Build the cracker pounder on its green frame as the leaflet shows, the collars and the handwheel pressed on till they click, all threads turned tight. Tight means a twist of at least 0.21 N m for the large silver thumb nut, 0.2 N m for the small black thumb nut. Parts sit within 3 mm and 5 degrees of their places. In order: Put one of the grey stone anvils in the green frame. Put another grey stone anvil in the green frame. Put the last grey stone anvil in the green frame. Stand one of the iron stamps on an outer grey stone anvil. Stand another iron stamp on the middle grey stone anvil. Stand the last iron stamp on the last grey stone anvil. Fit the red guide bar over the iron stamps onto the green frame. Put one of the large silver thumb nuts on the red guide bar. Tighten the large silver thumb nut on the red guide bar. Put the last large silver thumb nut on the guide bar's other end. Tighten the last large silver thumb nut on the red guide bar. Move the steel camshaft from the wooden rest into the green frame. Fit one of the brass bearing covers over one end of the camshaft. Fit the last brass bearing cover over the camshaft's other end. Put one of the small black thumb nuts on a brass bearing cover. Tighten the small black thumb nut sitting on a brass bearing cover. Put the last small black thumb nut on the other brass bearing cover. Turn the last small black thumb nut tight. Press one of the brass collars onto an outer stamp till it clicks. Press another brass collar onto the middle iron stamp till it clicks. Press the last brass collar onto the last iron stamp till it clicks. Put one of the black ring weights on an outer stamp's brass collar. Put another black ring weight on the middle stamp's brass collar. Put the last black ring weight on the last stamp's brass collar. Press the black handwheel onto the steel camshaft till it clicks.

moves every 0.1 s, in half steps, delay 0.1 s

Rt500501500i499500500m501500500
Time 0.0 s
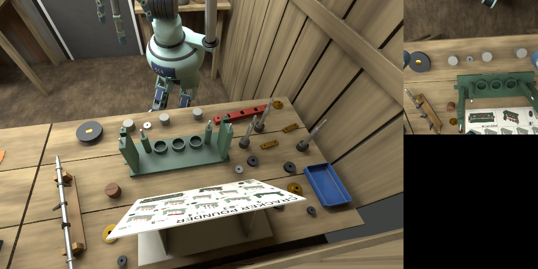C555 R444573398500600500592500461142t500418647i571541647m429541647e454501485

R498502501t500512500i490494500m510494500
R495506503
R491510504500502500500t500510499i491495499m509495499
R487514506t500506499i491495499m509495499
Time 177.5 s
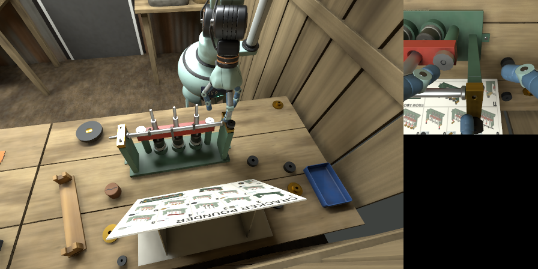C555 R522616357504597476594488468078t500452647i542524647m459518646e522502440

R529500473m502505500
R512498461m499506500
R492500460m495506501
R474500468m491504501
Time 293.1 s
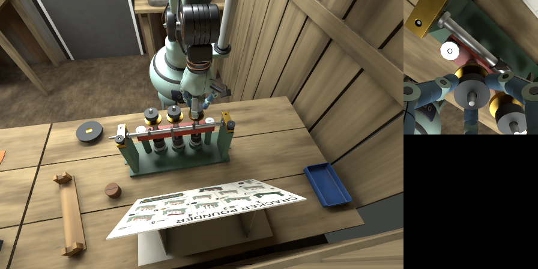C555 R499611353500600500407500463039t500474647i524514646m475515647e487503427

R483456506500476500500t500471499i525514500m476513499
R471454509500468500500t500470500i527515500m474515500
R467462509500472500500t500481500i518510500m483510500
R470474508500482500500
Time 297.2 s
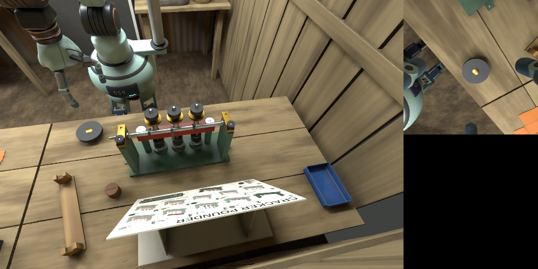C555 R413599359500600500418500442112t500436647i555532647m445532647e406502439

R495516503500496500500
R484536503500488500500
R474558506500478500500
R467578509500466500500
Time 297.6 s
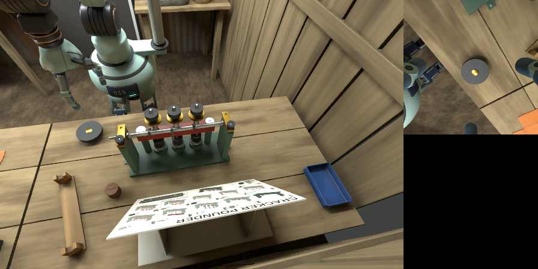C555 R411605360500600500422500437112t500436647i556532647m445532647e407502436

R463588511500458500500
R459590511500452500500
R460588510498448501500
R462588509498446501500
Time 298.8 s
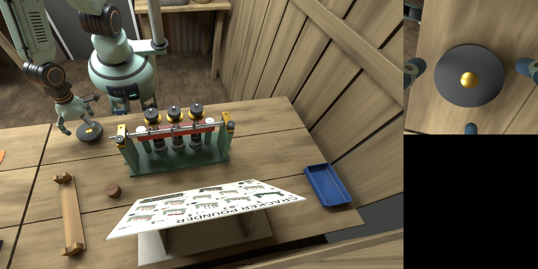C555 R389656365500600500501500400112t500436647i556532647m445532647e400515402

hold
hold
R500514500
R500526500
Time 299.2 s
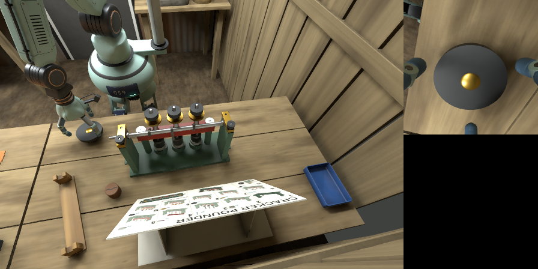C555 R389657365500600500502500400112t500436647i556532647m445532647e400515401

R501532497
R500530500
R500518500
hold
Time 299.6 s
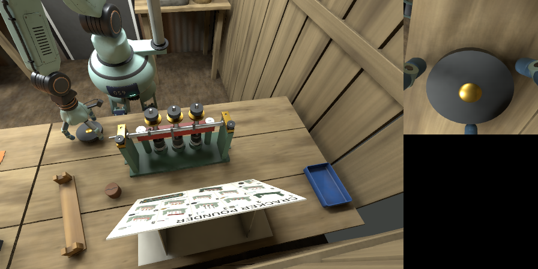C555 R389664365500600500502500400112t500436647i556532647m445532647e399520395

hold
hold
Rt500514500i490494500m510494500
hold
Ri490494500m510494500
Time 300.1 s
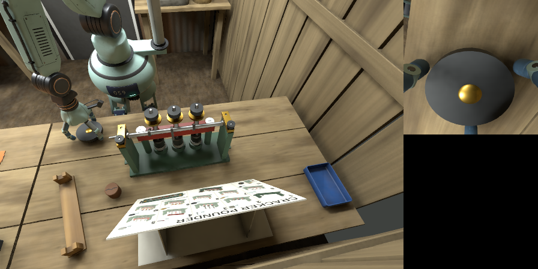C555 R389664365500600500502500400094t500446647i549528647m452528647e399520395

Rt500493500i499500500m500499500
Rt500506500i483490499m515491499
Rt500522497i466480492m532481492
Rt500534493i457475484m543476484
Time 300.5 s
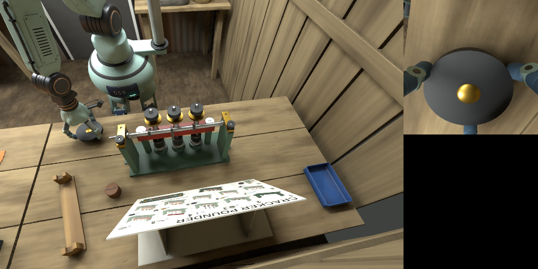C555 R389664365500600500502500400089t500445647i545526647m455525647e399520395

Ri459477485m541477485
hold
Ri460477485m539477485
Rt500531494i461476486m539477486
Ri462477486m538477486
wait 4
Rt500530495i463477487m537477487
hold
hold
hold
R501496502
R507480501
R513458498
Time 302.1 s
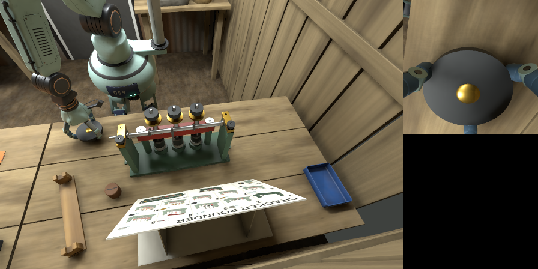C555 R389664365500600500502500400087t500446647i544526647m457525647e399520395

R525428497
R537400498
R546386498
R550388498503498496500
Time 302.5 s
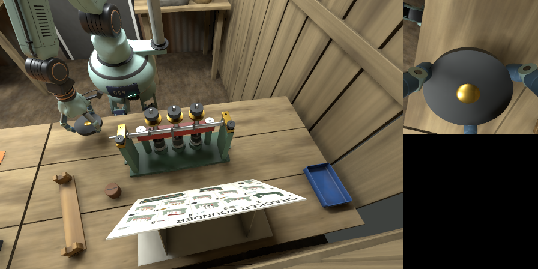C555 R396646365500600499502499400087t500446647i544525647m457525647e405508415

R552404497505494487500
R549424496506490475500
R545444496505486464500
R542456495506484457500
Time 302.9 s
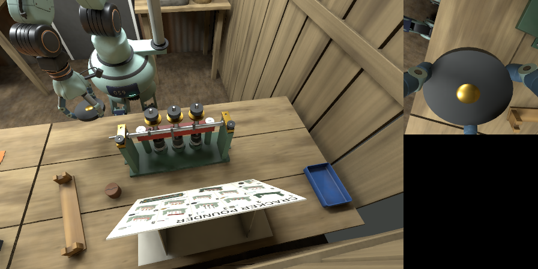C555 R407626364512599502507501400087t500446647i544525647m457525647e406504426

R540468496506484457500
R541474494503484456500
R540480490501486455500
R536486483499486456500t500531494i463476486m537476486
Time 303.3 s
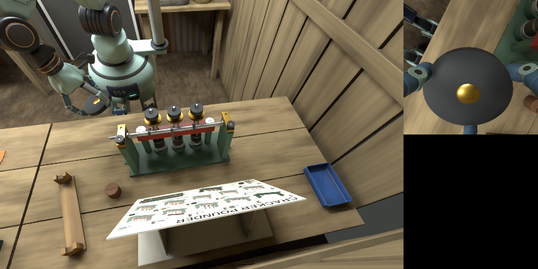C555 R417619364541591509519501402087t500446647i544525647m456525647e404505422

R529490473498486454500
R523496465498488454500
R515502457498488454500
R507506455496488455500
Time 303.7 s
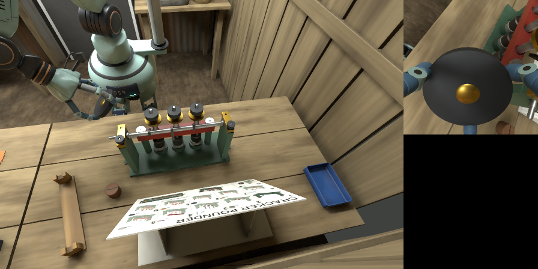C555 R424617358567573514528492404087t500446647i543525646m456524647e399512407

R500510453495492456500
R498514454494492454500
R494516454494492454500
R493516452494494454500
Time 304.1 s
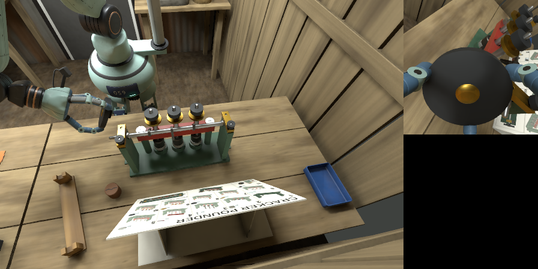C555 R424618349584551517531481407087t500446647i543525646m456524647e393522393

R492518451495496456500t500531494i464476487m537477487
R491518449493498457500
R494518445492498460500
R499518447493500463500
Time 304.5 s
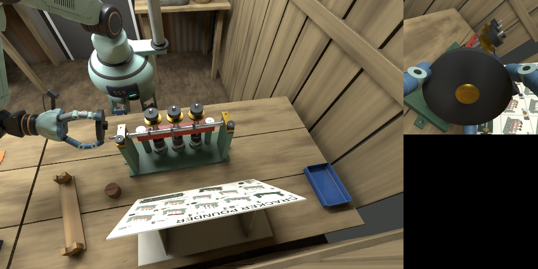C555 R423621339596521520526467409087t500445646i543525646m456524647e385540377

R506516457495500471500
R510510471498502481500
R509504487497502490500t500531495i465476488
hold
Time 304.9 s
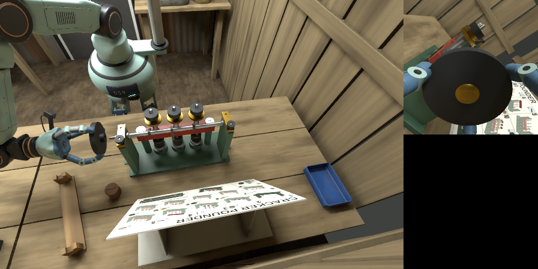C555 R424624329598501520518458411087t500445646i543525646m456524647e383557368

hold
hold
hold
R502500499m536477488
R504498500501502502500
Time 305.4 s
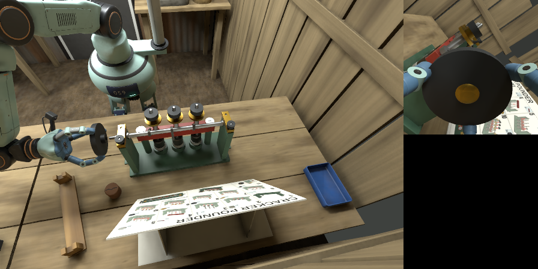C555 R424624329598500519518458411087t500445647i543525646m456524647e383557368

R507498501
R507498501
R509500500
R510500502
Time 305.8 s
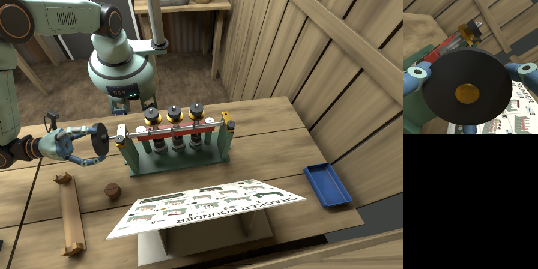C555 R426624329598501519517458411087t500445647i543525646m456524647e384555368

R510500502
R510500502
R510500502
R510500502
